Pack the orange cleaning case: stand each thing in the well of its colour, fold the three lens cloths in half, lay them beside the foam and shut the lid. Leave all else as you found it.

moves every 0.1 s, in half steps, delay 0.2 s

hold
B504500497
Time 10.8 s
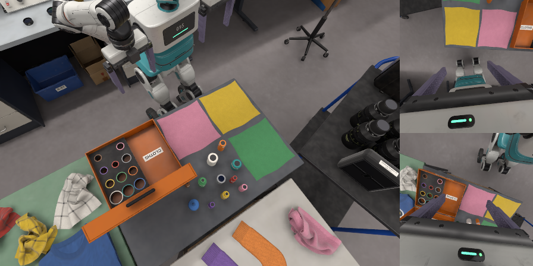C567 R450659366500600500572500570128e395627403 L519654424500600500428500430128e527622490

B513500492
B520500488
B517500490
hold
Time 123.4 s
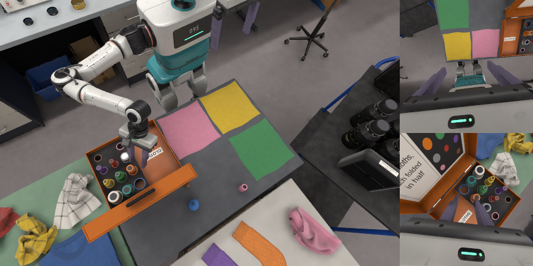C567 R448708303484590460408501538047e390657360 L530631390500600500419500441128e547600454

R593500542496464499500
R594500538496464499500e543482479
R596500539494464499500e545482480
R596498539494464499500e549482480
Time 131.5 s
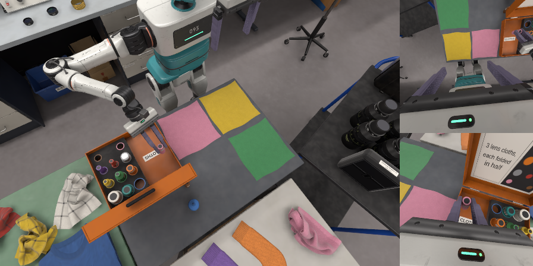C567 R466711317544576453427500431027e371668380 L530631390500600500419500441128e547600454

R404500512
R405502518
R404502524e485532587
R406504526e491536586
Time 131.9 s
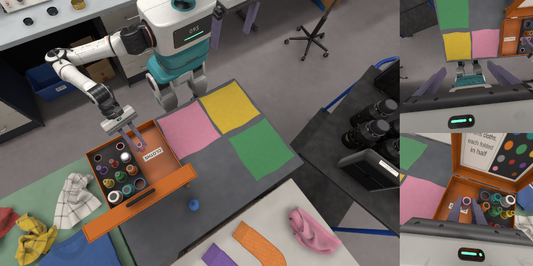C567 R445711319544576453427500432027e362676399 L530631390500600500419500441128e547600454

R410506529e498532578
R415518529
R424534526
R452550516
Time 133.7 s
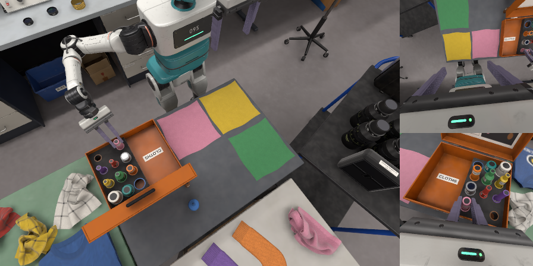C567 R416731328544577453427500432027e362689431 L530631390500600500419500441128e547600454

R500524500
R498524502
R498514500e498492502
R500504500e498492500
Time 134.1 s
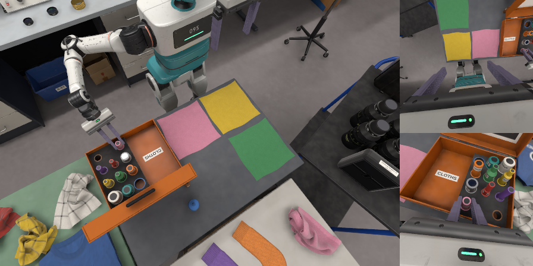C567 R416736328544577453427500432027e362689431 L530631390500600500419500441128e547600454

hold
hold
R500502500500500500510
R500502500500500500508
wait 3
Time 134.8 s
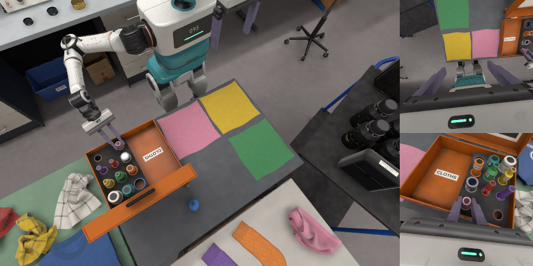C567 R416737328544576453427500432027e362688432 L530631390500600500419500441128e547600454

hold
hold
hold
R500480500
R500458500
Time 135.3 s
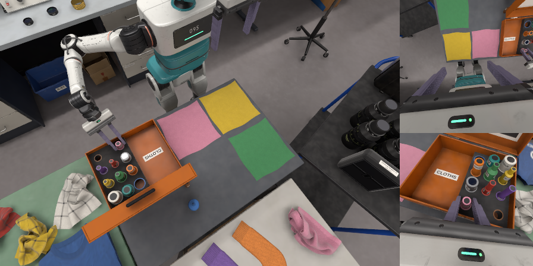C567 R416737328544576453427500432035e362688431 L530631390500600500419500441128e547600454

R500440500e495486495
R504428499e496490487
R519424490500502500500e494486471
R539430479500506500500e492482453
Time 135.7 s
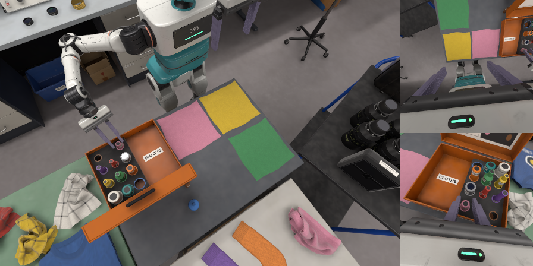C567 R416725328544576453427500432035e361686430 L530631390500600500419500441128e547600454

R563454468500510498500
R580476460498512498500
R588488459496512497500
R590490461496514497500e510478410
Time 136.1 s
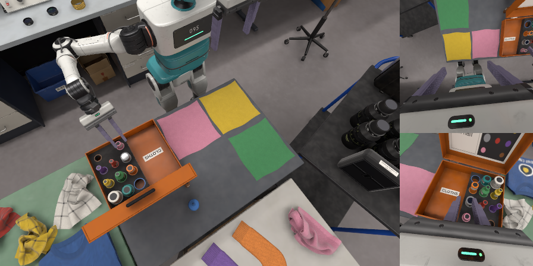C567 R426715323542576451423500436035e360682421 L530631390500600500419500441128e547600454

R589492465494520497500e518478406
R589494469492524497500e527470401
R590498475492526497500e538466394
R589502481492530497500
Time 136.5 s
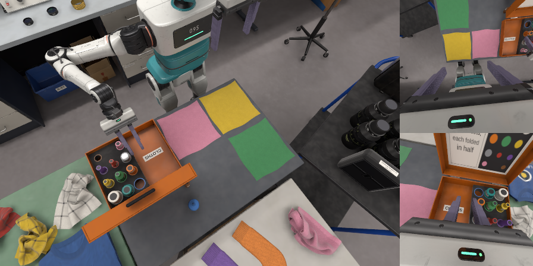C567 R446713315536574443416499446035e362676401 L530631390500600500419500441128e547600455

R584502487488534496500
R577506494488534496500
R573504495488534496500
R569506497488534496500
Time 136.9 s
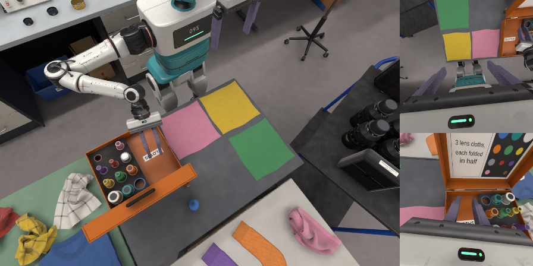C567 R465714311522569431406497467035e374668376 L530631390500600500419500441128e547600454

R571506499488534498500e641470409
R570506501490534499500e649476427
R570506503490534497500
R570508503488532496500
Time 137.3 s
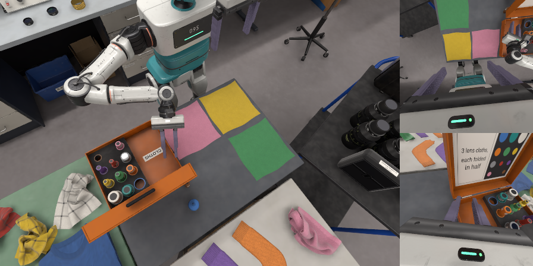C567 R480715310504563422400497492035e400660353 L530631390500600500419500441128e547600454

R568510503488532498500e646494481
R563514500490532501500e642482496
R555518493490532501500e634480511
R548526490490532503500e620492520
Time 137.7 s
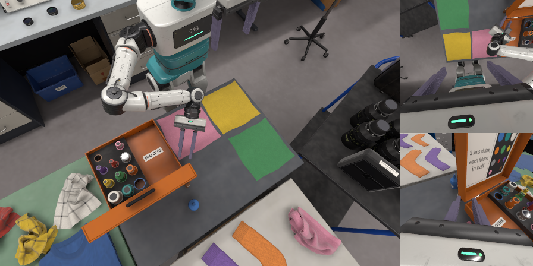C567 R495717311484556419402498518035e432659345 L530631390500600500419500441128e547600454

R538532485490532503500e610506526
R531536480488532502500e599520531
R525538477487530504500
R521542475489530505500
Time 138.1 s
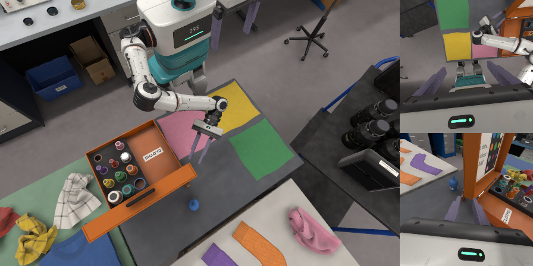C567 R504723308462549421410499543035e460658348 L530631390500600500419500441128e547600454

R512546471491528505500
R506548469491526505500
R494548465494518503500
R481548461496508501500
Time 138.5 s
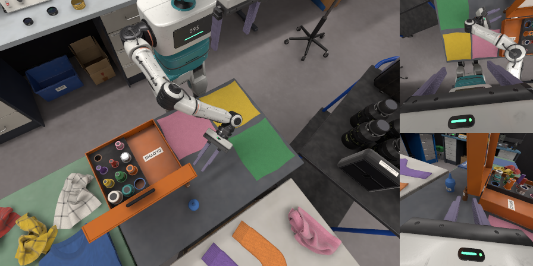C567 R508732302442540429422499563035e478669357 L530631390500600500419500441128e547600454

R471542460498502502500
R474534468
R484520480
R493508491
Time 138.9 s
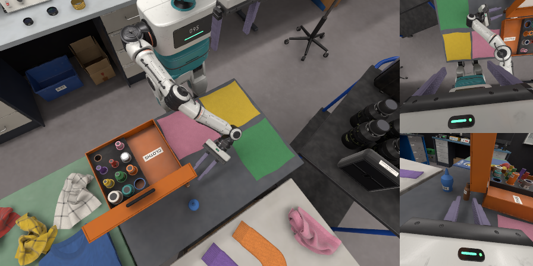C567 R504742294436537432427500568035e484681363 L530631390500600500419500441128e547600454

hold
hold
hold
R491502491
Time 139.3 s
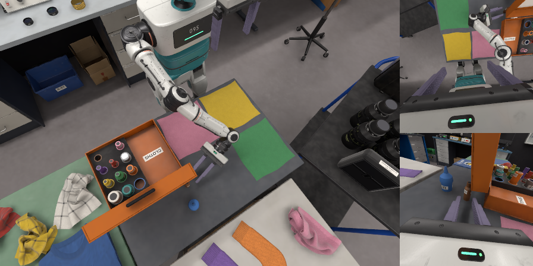C567 R502744293437537432427500568035e483683362 L530631390500600500419500441128e547600454

R482502482
R477502477
R479502477
R479504477
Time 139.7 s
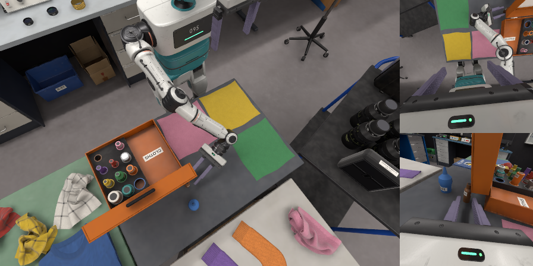C567 R499744289437537432427500568035e481683360 L530631390500600500419500441128e547600454

R482504480
R487502488
hold
hold
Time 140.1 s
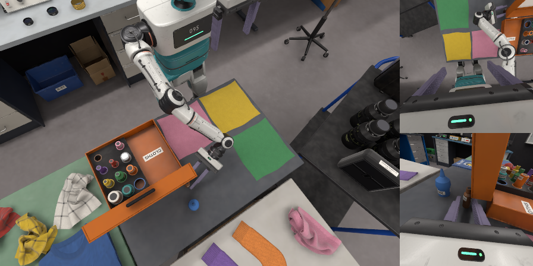C567 R495745286437537432427500568035e479683359 L530631390500600500419500441128e547600454

R502500500
hold
R500500500500500500496
R500500500
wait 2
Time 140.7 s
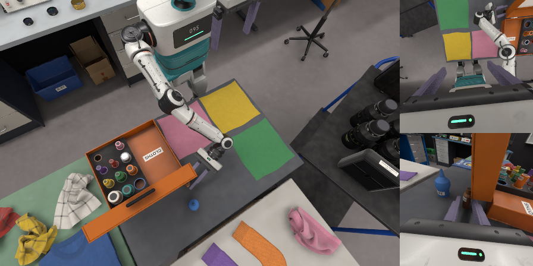C567 R495745285437537432427500568035e478683359 L530631390500600500419500441128e547600454

R500500500500500500496
hold
R500500500500500500496
hold
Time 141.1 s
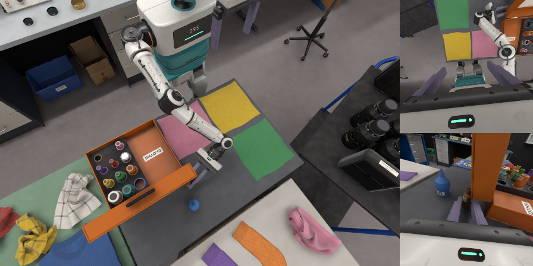C567 R495745285437537432427500568027e478683359 L530631390500600500419500441128e547600454

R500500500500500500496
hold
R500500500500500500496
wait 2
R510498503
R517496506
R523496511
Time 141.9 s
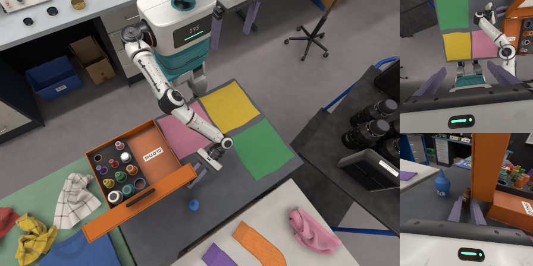C567 R495745285437537432427500568024e478683359 L530631390500600500419500441128e547600454

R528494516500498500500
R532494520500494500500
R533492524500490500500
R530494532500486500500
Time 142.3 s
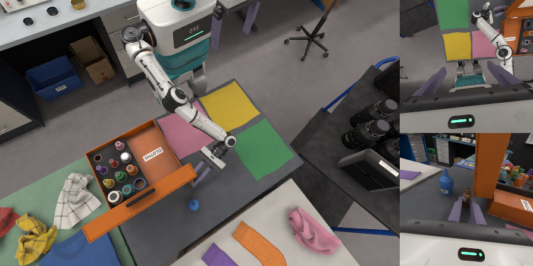C567 R501744288438537431426500567025e482683362 L530631390500600500419500441128e547600454

R525494538500484500500
R517496543500482500500
R512496544500480500500
R510498546500480500500
